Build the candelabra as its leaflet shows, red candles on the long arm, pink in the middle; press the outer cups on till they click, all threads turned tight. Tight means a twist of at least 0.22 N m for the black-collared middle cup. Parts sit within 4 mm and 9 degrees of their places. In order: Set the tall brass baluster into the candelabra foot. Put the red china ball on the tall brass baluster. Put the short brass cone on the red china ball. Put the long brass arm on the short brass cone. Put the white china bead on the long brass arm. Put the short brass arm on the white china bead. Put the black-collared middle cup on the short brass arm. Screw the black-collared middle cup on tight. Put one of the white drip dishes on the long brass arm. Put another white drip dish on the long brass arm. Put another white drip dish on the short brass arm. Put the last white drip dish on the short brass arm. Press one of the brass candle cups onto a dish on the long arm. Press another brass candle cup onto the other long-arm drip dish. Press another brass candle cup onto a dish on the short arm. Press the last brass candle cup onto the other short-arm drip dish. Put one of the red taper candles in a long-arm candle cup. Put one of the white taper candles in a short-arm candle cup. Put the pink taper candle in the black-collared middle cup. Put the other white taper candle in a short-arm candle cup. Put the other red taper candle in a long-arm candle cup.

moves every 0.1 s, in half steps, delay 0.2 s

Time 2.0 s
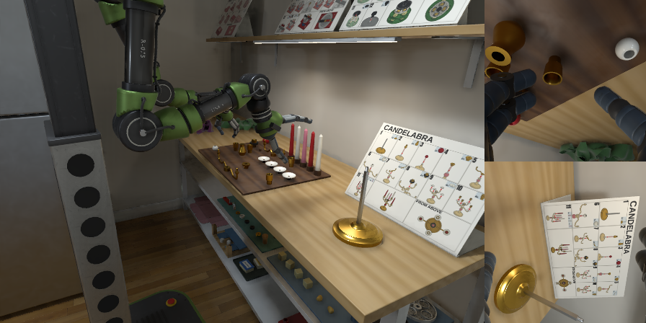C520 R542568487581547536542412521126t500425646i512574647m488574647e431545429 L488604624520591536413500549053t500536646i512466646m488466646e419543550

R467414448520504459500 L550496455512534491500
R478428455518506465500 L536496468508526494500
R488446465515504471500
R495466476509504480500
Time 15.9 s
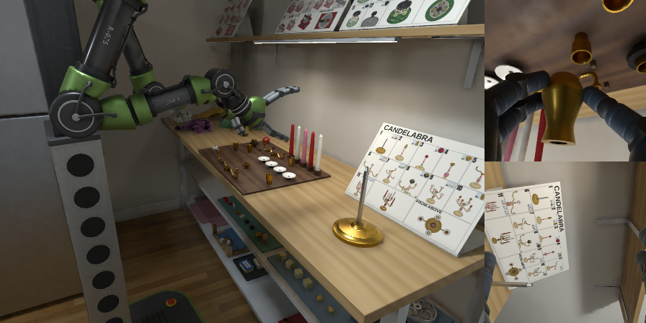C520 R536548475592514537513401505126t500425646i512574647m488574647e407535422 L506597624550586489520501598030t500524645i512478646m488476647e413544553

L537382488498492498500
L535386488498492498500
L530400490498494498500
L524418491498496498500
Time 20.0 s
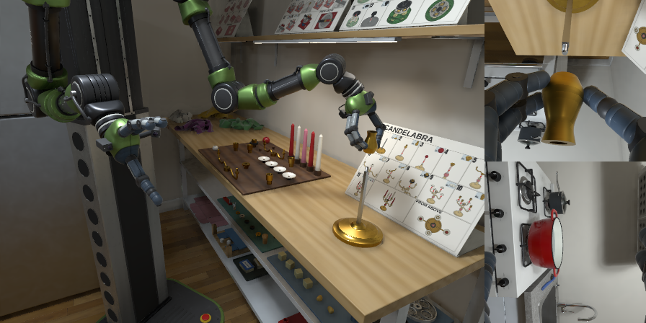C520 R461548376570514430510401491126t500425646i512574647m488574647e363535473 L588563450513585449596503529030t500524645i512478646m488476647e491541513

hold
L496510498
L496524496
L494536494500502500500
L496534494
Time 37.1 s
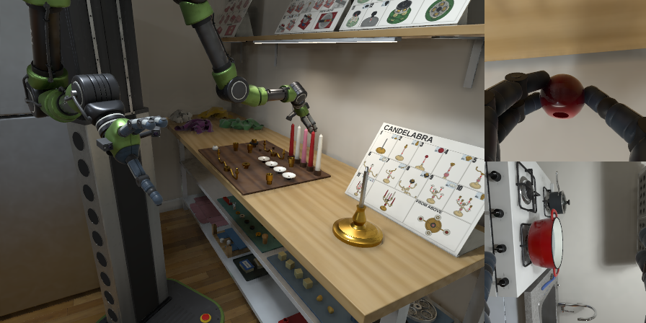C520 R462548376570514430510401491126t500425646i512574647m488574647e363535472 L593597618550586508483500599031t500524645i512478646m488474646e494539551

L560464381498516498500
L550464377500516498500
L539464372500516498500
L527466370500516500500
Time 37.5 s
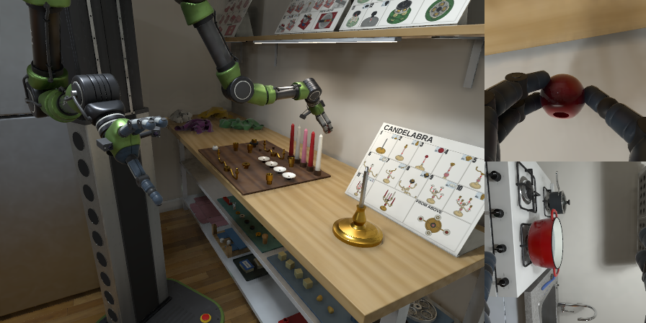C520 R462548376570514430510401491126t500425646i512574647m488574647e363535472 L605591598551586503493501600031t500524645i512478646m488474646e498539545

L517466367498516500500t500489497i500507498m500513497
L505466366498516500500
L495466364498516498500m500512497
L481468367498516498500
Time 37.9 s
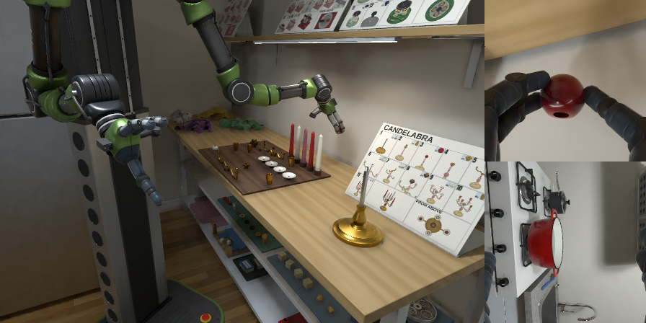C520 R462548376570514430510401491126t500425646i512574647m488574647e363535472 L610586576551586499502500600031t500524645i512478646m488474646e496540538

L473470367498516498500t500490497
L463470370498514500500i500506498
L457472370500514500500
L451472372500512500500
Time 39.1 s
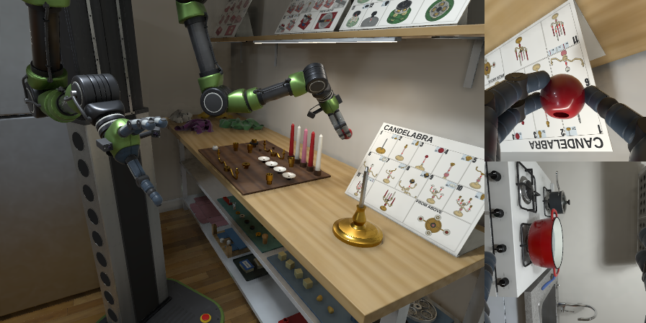C520 R462548376570514430510401491126t500425646i512574647m488574647e363535472 L591572509550586486525501597031t500524645i512478646m488474647e478546524

L447474375498514500500
L447474377498512500500
L448474379498512500500
L452478392500510500500
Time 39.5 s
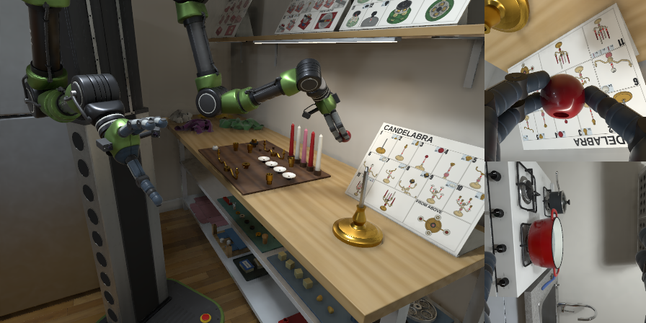C520 R462548376570514430510401491126t500425646i512574647m488574647e363535472 L581568487549585482532501595031t500524645i512478646m488474647e477546520

L461482412500510500500
L473488441
L484492469
hold
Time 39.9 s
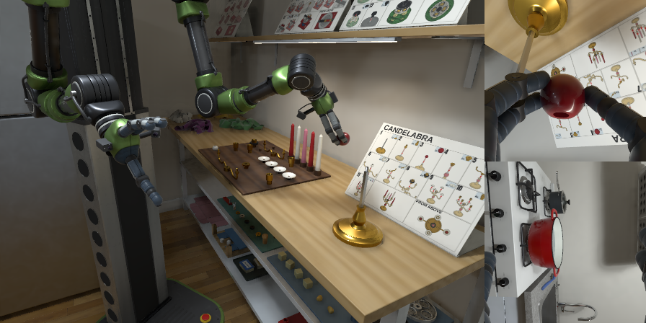C520 R462548376570514430510401491126t500425646i512574647m488574647e363535472 L574564469548585480537501593031t500524645i512478646m488474647e477545515

hold
hold
hold
hold
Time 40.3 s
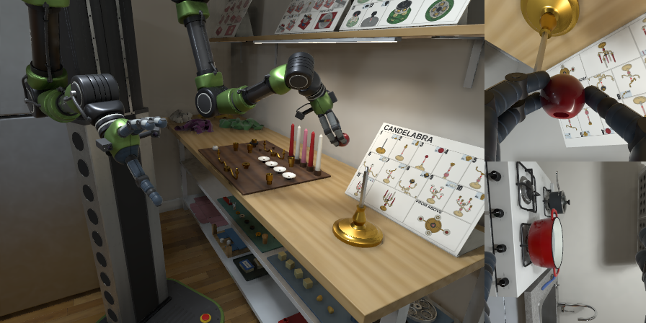C520 R462548376570514430510401491126t500425646i512574647m488574647e363535472 L573564466548585479538501592031t500524645i512478646m488474647e477545515

L498498502
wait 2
B503497502
B510490507
B520480514
L500500492 B530471521
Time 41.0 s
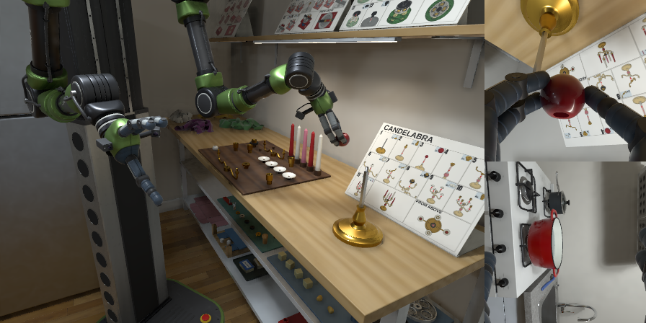C520 R463547375571513431510401491126t500425646i512574647m488574647e363535470 L573564467548585479537502593031t500524645i512478646m488474647e478545513

B538463527
B543459530
B543459530
B540463528
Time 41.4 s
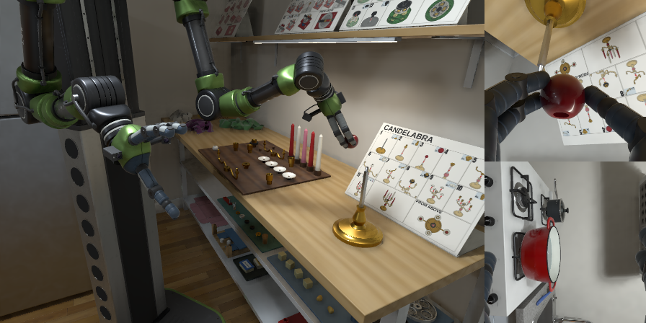C520 R476548357576514436511401491126t500425646i512574647m488574647e370535446 L580564457549585483530501595031t500524645i512478646m488474647e481545497

L499498510498500500500 B533468524
B525476518
B514487510
hold
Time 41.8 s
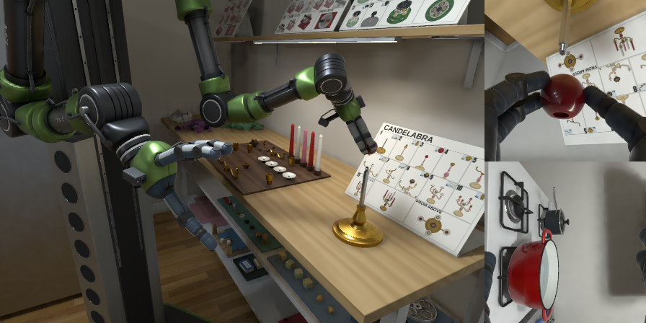C520 R491548341580514442512401492126t500425646i512574647m488574647e378535423 L587564449550585487523502597031t500524645i512478646m488474647e485545483

hold
L496498506
hold
hold
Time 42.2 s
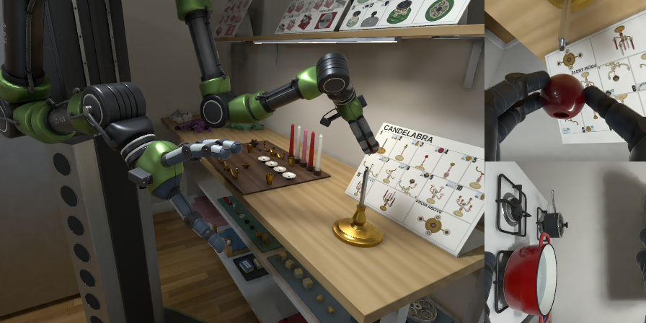C520 R492547343581513443511401493126t500425646i512574647m488574647e379535422 L587564450550585486523502597031t500524645i512478646m488474647e485545482

hold
hold
hold
hold
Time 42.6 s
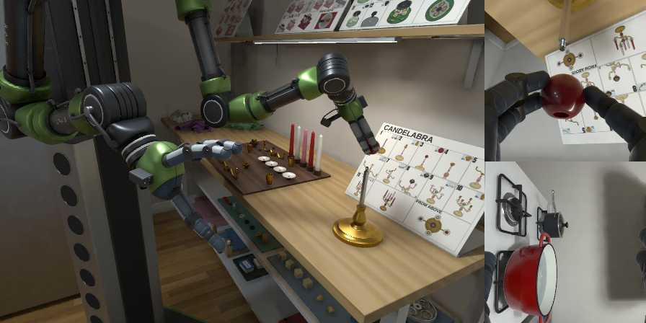C520 R493548341581514443512401492126t500425646i512574647m488574647e379535421 L588564449550585486523502597031t500524645i512478646m488474647e486545482

hold
hold
hold
L498512498
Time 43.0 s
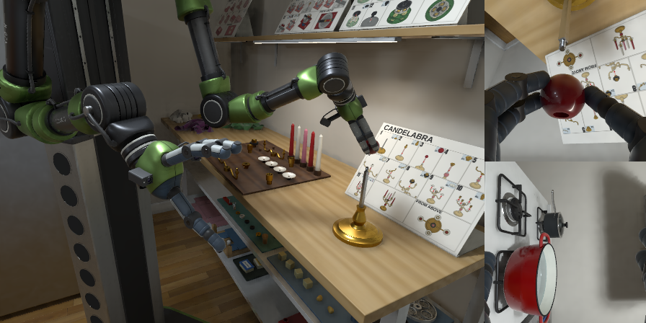C520 R492548342581514443511401492126t500425646i512574647m488574647e379535421 L587564450550585486523502597031t500524645i512478646m488474647e485545482

L496524498
L494534498
L492534498
L494524500
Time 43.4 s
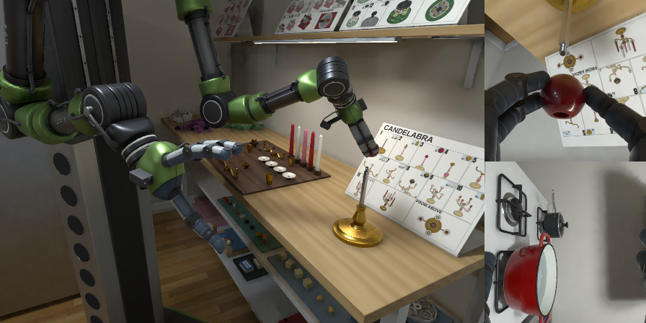C520 R492548342581514443511401492126t500425646i512574647m488574647e379535421 L587567449550585486523502597031t500524645i512478646m488474647e484545482

L496512500
hold
hold
L498498500
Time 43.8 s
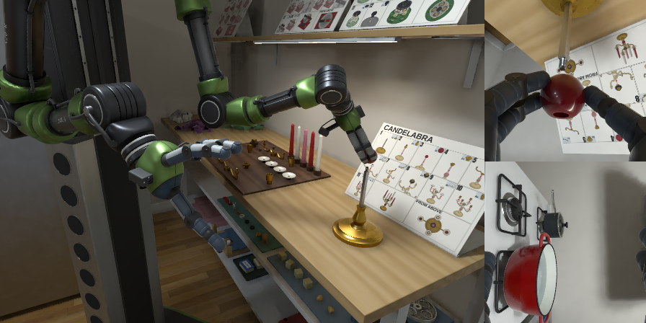C520 R492548342581514443511401492126t500425646i512574647m488574647e379535421 L587571449550585486523502597031t500524645i512478646m488474647e483546483

hold
L496500500i500506499m500513496
L496504500500500502500
L494508498
L494510496
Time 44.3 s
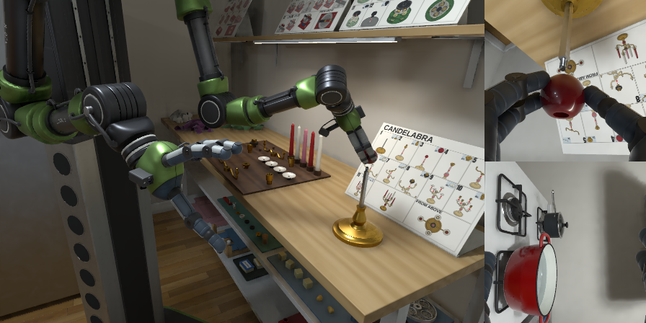C520 R492548342581514443511401492126t500425646i512574647m488574647e379535421 L587571449550585486523502597031t500524645i512478646m488474647e483546483

L496512498
L496512500
L496512500
L496512500
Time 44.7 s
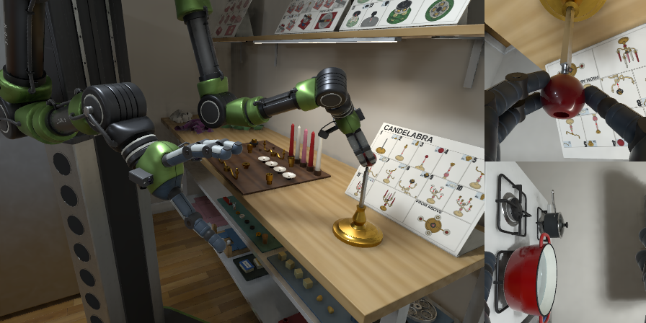C520 R492548342581514443511401492126t500425646i512574647m488574647e379535421 L586573448549586487523502597031t500524645i512478646m488474646e483546483

L498514500
L498514502
L498514502
L498512502
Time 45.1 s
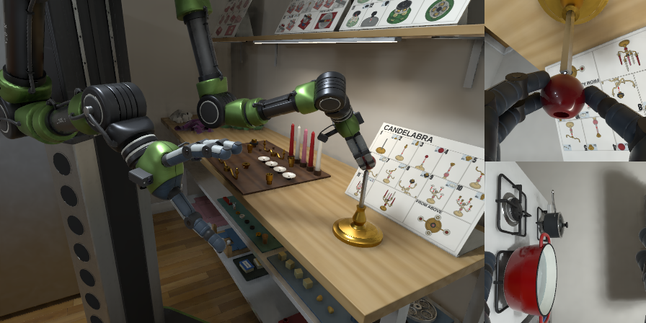C520 R492548342581514443511401492126t500425646i512574647m488574647e379535421 L586576448550586486523502597031t500525645i512478646m488474646e483546483

L498512500
L498512500
L498510500
hold
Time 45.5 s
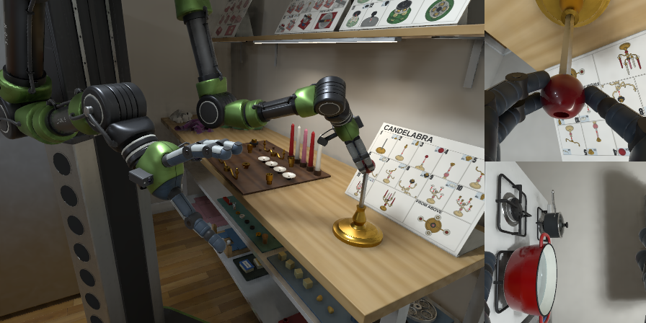C520 R492548342581514443511401492126t500425646i512574647m488574647e379535421 L586578448550586486523502597031t500525645i512478646m488474646e482546483

hold
hold
L496500502
L496516502
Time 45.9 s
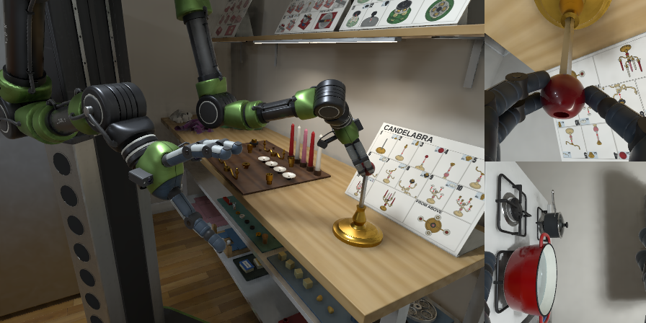C520 R492548342581514443511401492126t500425646i512574647m488574647e379535421 L586579448549586486523502597031t500525645i512478646m488474646e482546483

L496536502
L498556502
L498566500
L498572500498500498500
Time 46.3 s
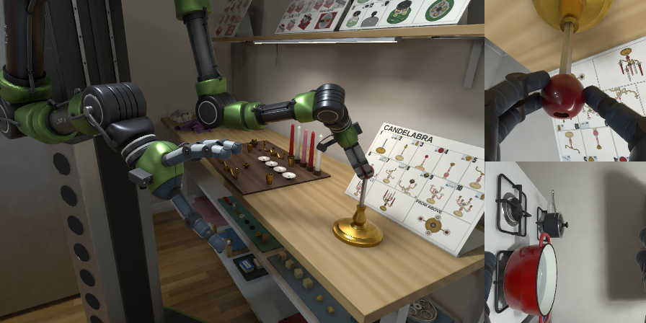C520 R492548342581514443511401492126t500425646i512574647m488574647e379535421 L586585448550586487523502597031t500525645i512478646m488474646e481546484

L498572500
L498570502
L496564502
L496552502
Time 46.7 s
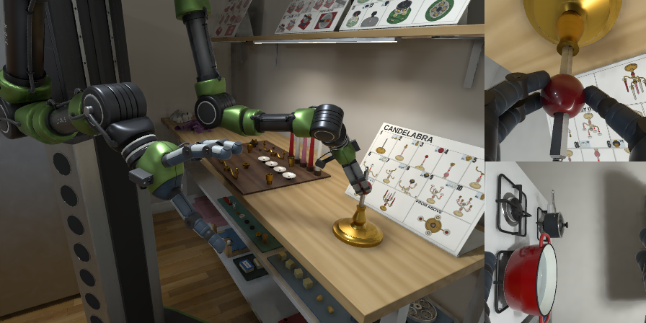C520 R492548342581514443511401492126t500425646i512574647m488574647e379535421 L586597448550585486523503597031t500525645i512478646m488474646e481546484

L496538500t500493499i500505499m500509498
L498520500t500498499i500502499m500503499
L498508500t500501500i500499500m500499500
Lt500502500i500497500m500498500
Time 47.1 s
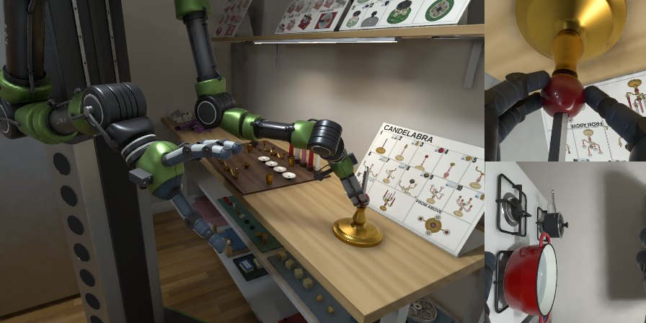C520 R492548342581514443511401492126t500425646i512574647m488574647e379535421 L586605448550585486523503597032t500525645i512478646m488474646e481546484

Lt500503500i500496500m500497500
Lt500504500i500495500m500496500
Lt500506500i500493500m500494500
Li500494500m500496500
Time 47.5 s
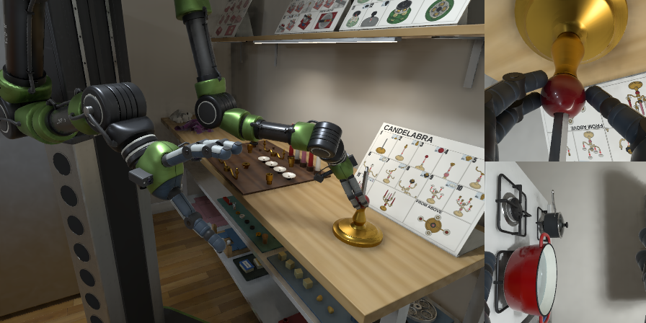C520 R492548342581514443511401492126t500425646i512574647m488574647e379535421 L586605448550585486523503597039t500529645i512474646m488471647e481546484

Li500495500m500498500
hold
hold
hold
hold
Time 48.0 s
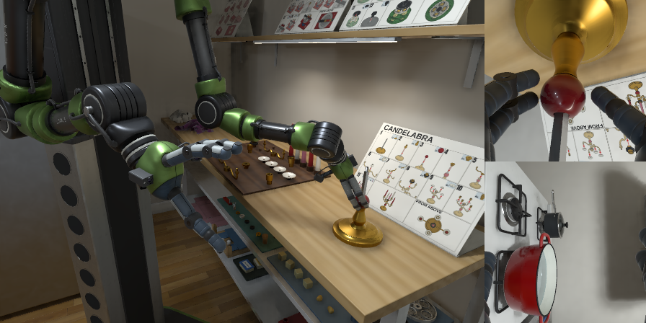C520 R492548342581514443511401492126t500425646i512574647m488574647e379535421 L586605448550585486523503597048t500533645i512468646m488468647e481546484

hold
L482484505
L462470510
L443454515
L433450528500498500500t500502500i500499500m500499500
L443466561502488506500
L459490596503480510500
